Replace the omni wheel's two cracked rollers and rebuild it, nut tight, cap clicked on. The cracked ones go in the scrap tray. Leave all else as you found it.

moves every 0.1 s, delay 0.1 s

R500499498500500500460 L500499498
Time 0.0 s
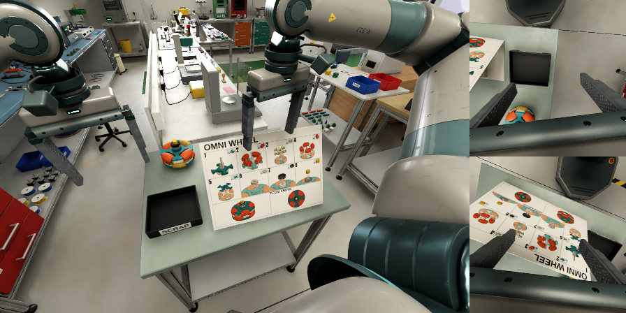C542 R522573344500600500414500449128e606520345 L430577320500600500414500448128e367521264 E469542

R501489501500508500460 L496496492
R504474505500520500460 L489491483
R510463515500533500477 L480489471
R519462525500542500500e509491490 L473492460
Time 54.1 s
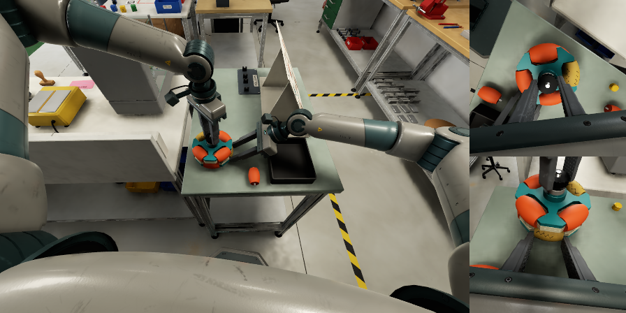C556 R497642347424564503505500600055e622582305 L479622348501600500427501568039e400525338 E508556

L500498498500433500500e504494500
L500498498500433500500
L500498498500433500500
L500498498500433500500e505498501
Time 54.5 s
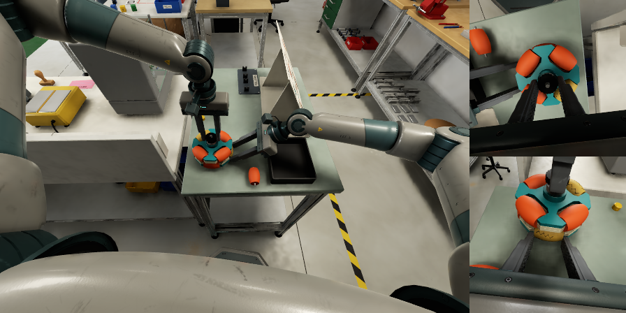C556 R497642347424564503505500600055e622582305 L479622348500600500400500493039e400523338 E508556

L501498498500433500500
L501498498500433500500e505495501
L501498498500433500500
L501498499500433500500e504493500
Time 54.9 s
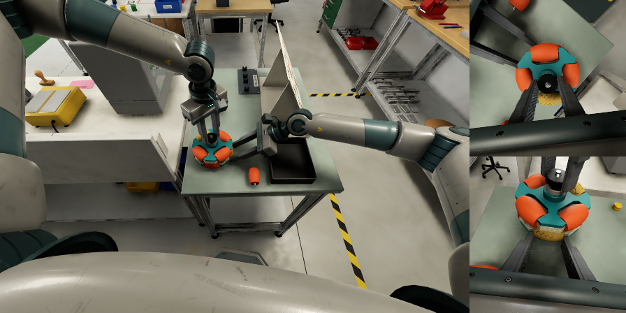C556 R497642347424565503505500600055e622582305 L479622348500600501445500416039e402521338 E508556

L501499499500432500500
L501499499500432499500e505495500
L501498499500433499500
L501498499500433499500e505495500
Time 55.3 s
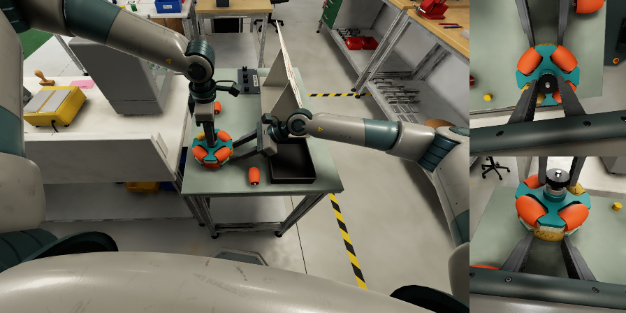C556 R497642347424565503505500600055e622582305 L479622348500600500524500403039e402519338 E508556

L501498499500433500500
L501498499500433500500e505494500
L501498499500433499500
L501498500500433499500e505492499
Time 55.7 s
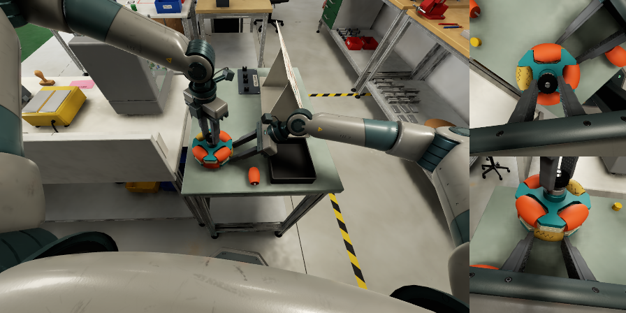C556 R497642347424564503505500600055e622582305 L479621348499600500582501443039e403517337 E508556

L501498500500432499500
L501498500500432500500
L501498500500433500500
L501498500501433500500e505494500
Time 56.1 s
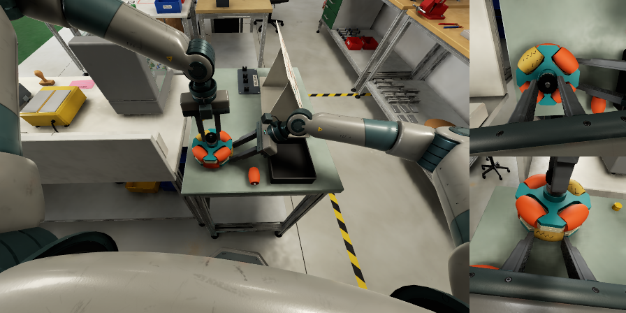C556 R497642347424564503505500600055e622582305 L479621348499600499595501532039e405514337 E508556

L500498500501433500500e506491499
L500498499501433500500
L500498499500437500500
L500498499501456500500
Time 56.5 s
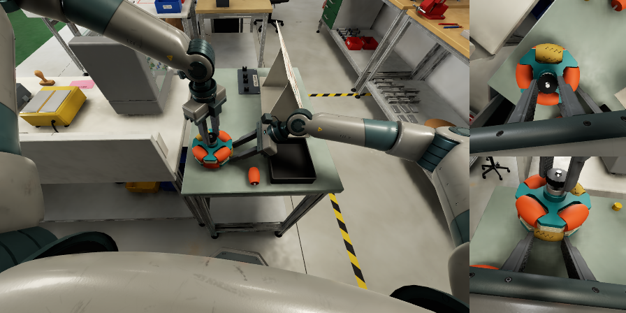C556 R497642347424564503505500600055e622582305 L479621348500600499551501586039e406512337 E508556

L500498499501477500500
hold
hold
hold
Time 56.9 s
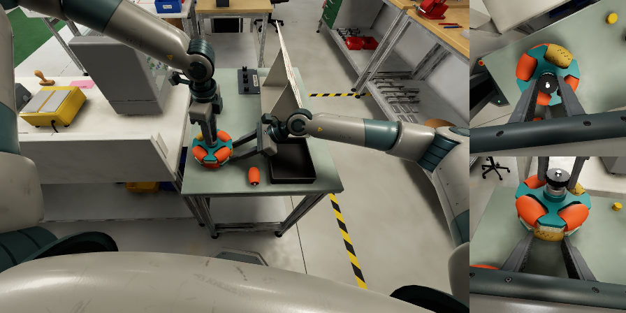C556 R497642347424564503505500600055e622582305 L479621348500600500524500597039e407510336 E508556

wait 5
L500498499500523500511e500501501
L500498499500546500500
L500498499500563500500
L499499499501566500500e496510502
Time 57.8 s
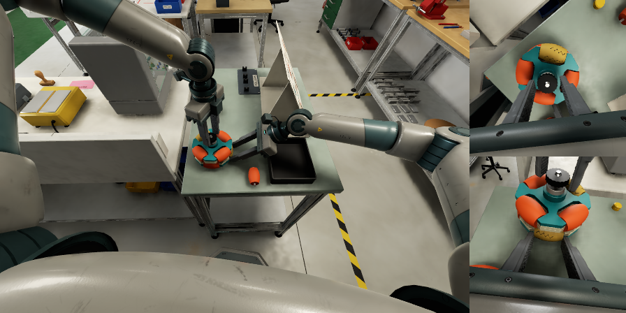C556 R497642347424564503505500600055e622582305 L479621348500600499554501584050e407511336 E508556

L500499499501567500500
L500499499500567500500
L500499499500567500500e496510502
L500499499500567500500
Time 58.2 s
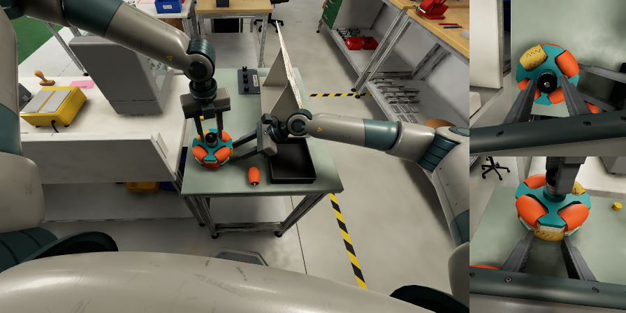C556 R497642347424564503505500600055e622582305 L479621348499600500598501518050e405514337 E508556

L499499499500567500500e497507501
L500499499500567500500
L500500499500567500500e497509502
L500500499500567500500
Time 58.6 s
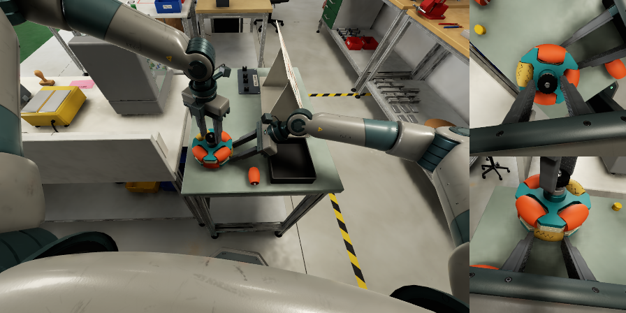C556 R497641347424564503505500600055e622582305 L479621348499600500580500440050e404516337 E508556

L500499499500567500500e496506501
L500499499500567500500
L500499499500567500500
L500499499500567500500e497506501
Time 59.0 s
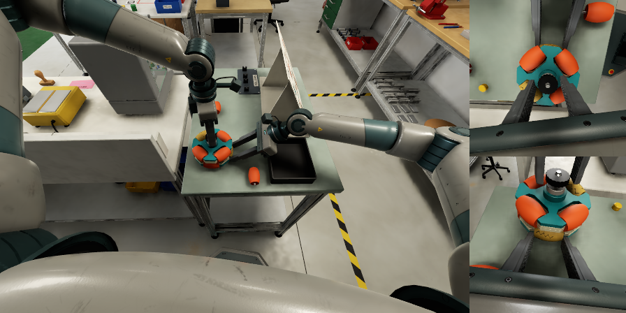C556 R497642347424564503505500600055e622582305 L479621348500600500511500401050e402519338 E508556

L500499499500567500500
L500499499500567500500
L500500498500567500500e498506501
L500499499500567500500
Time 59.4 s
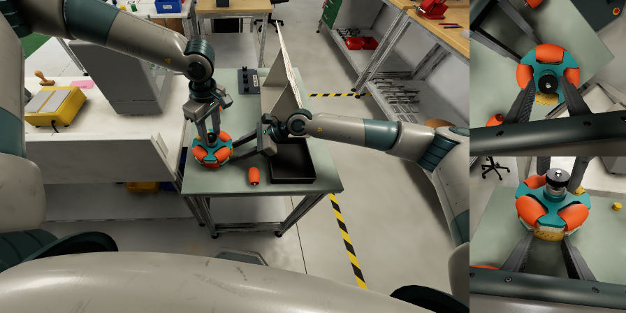C556 R497642347424564503505500600055e622582305 L479621348500600500434500425050e401521338 E508556

L500499499500567500500
L500499499500567500500e501508502
L499500499500567501500
L500499499500567500500e500503501
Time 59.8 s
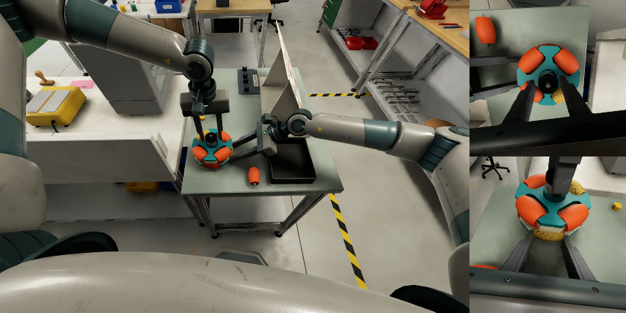C556 R497642347424564503505500600055e622582305 L479621348500600500400500497050e400523338 E508556

L500499499500567500500
L500499499500567500500
L500499499501567500500e500506501
L500499498501563500500
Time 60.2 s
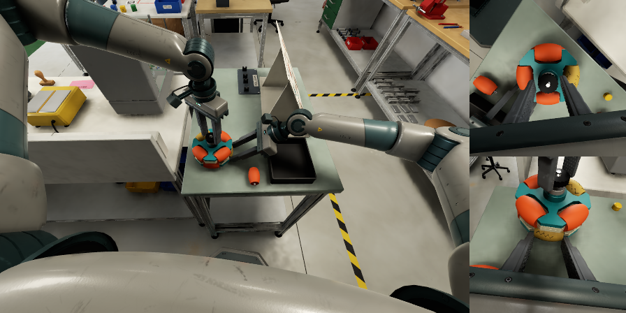C556 R497642347424564503505500600055e622582305 L479621348500600500430501571050e400525338 E508556

L500499498500544500500
L500499499500519500476
L500499499500484500500e502499501
L500499499500456500500
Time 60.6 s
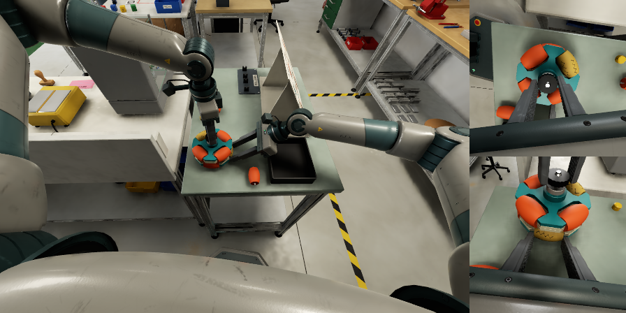C556 R497641347424564503505500600055e622582305 L479621348500600500465501594039e399526338 E508556

L500499499500439500500e503495500
L500499499500434500500
L500499498500433500500
L500499498500433500500e505497501
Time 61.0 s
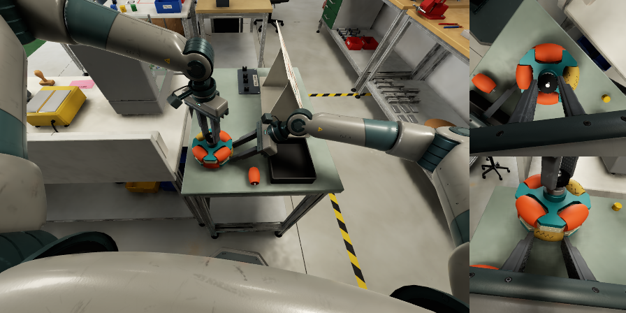C556 R497641347424564503505500600055e622582305 L479621348500600500415500552039e400524338 E508556

L500499498500433500500
L501499498500433500500e505494501
L501499498500433500500
L501499498500433500500
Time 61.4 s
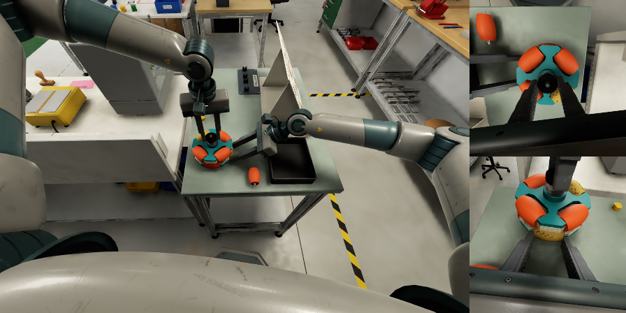C556 R497642347424564503505500600055e622582305 L479621348500600500404500473039e400523338 E508556

L501499498500433500500e503495500
L501499498500433500500
L501499498500433500500
L501499499500433500500e505496501
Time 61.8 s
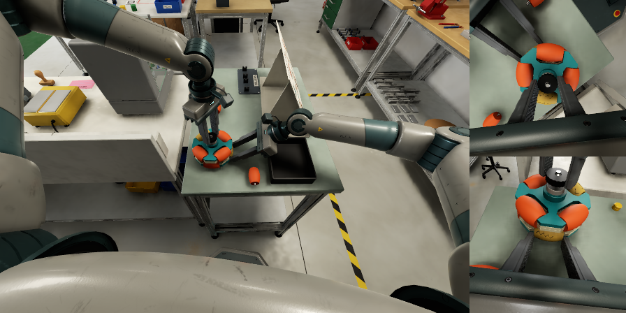C556 R497641347424564503505500600055e622582305 L479621348500600501454500411039e401521338 E508556

L501499499500432499500
L501499499500432499500e504494500
L501499499500433499500
L501499499500433500500e505493500
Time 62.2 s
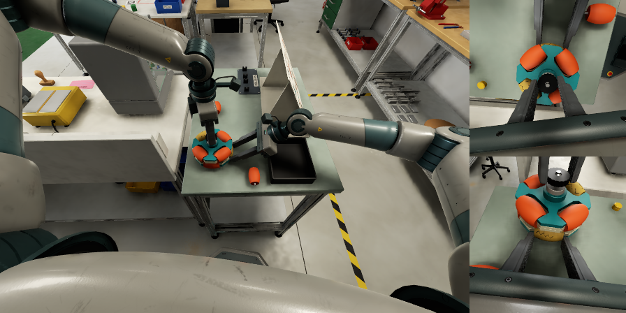C556 R497642347424564503505500600055e622582305 L479621348499600500544500410039e403518337 E508556

L501499499500433500500
L501499499500433500500e505493500
L501499499500433499500
L501499499500433499500
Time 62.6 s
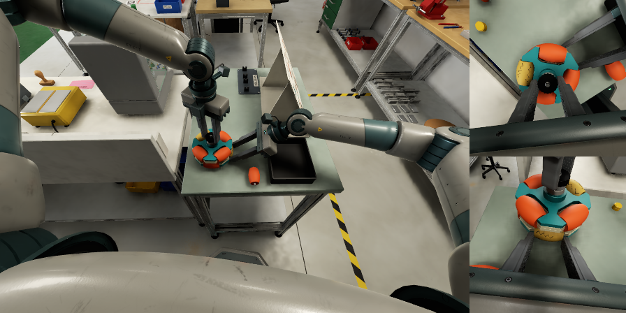C556 R497642347424564503505500600055e622582305 L479621348499600500596500470039e404516337 E508556

L501499499501432500500e506494500
L501499500500432500500
L501499500500433500500e506491499
L501499500501433500500
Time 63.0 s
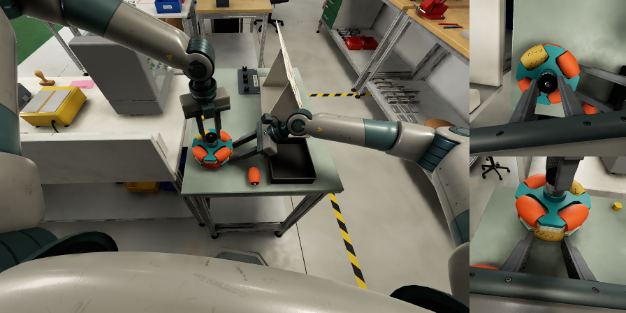C556 R497642347424564503505500600055e622582305 L479621348500600499586501550039e405513337 E508556

L500499499501433500500
L500499499501437500500e506491499
L500499499500456500500
L500499499500477500500
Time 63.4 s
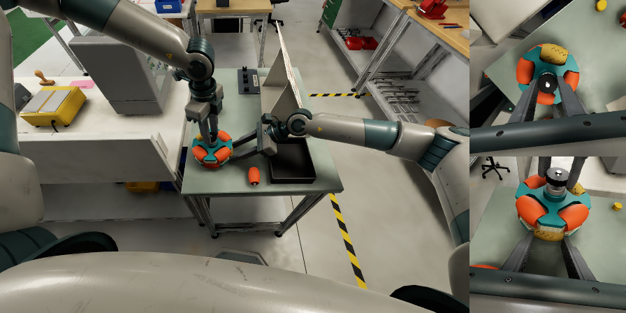C556 R497642347424564503505500600055e622582305 L479621348500600500535500594039e407511336 E508556

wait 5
L500500499
hold
hold
L500500499500523500511
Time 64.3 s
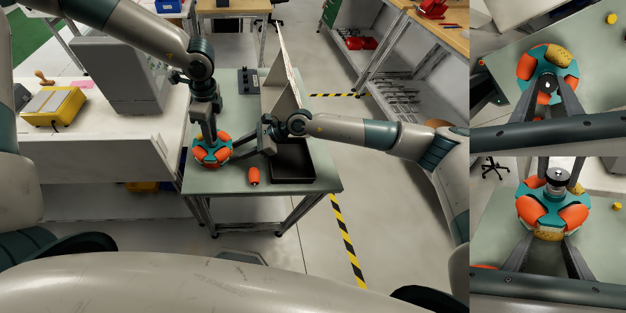C556 R497642347424564503505500600055e622582305 L479621348500600499523501597039e407509336 E508556

L500500499500546500500
L500500499500563500500e496511503
L499500499500566500500
L500499499500567500500e497508502
